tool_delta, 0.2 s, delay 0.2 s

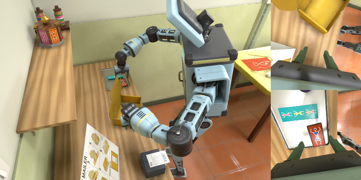R -112 1028 1275, 0 100 0, 94 -1 34, 83. L -24 951 719, 3 96 26, 97 -9 22, 55. Base. Camera 1095, 0 67 74, 100 0 0

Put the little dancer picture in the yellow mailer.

R501501537500500501495 L500500500
